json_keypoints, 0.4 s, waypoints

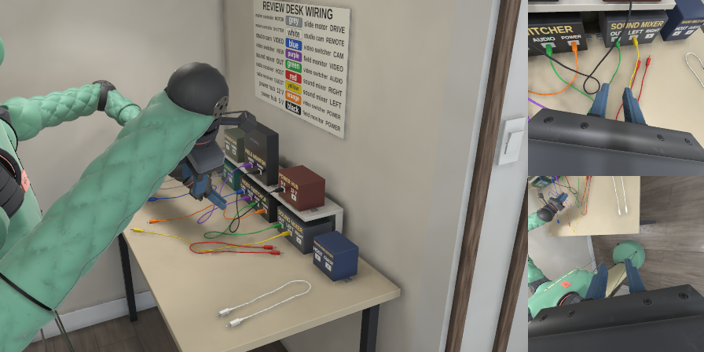R 437 -567 546, 8 52 -85, 16 -85 -50, 30. L 738 109 139, 64 -28 -71, -40 -92 0, 25. Base. Camera 199 -1352 890, 40 83 -39, 90 -44 -1
{"right": {"points": [427.6, -628.9, 647.7, 433.6, -545.5, 558.1, 441.3, -588.0, 533.0]}, "left": {"points": [660.5, 142.5, 224.6, 728.7, 88.6, 138.9, 746.7, 129.7, 139.1]}, "base": [0.0, 0.0, 0.000]}

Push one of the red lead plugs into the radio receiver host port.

{"right": {"points": [427.5, -629.3, 647.5, 433.6, -545.8, 558.0, 441.4, -588.3, 532.8]}, "left": {"points": [721.9, 17.2, 149.0, 783.6, -45.3, 64.1, 806.4, -6.8, 64.2]}}
